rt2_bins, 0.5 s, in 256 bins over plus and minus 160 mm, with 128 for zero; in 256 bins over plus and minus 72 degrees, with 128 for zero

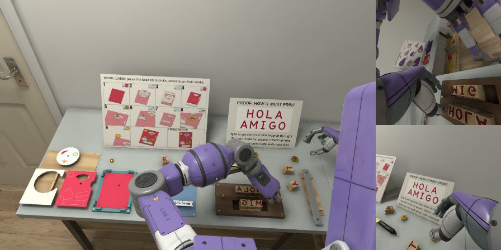R 603 -210 132, 6 49 -87, 98 14 14, 36, tips 15 21 125, 24 72 125, 6 72 125, -10 41 66. L 427 -24 83, 29 -32 -90, 74 67 0, 37, tips 15 -21 124, 24 -72 125, 6 -73 125, -10 -40 66. Base. Camera -17 260 894, 67 -1 -74, 4 -100 5

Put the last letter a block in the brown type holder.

0 128 128 128 128 128 128 158 128 128 128 128 128 128 128 128 128 128 128 128 148 63 127 129 128 204 157 128 128 128 128 128 128 128 128 128 128 128 128 128 128 128
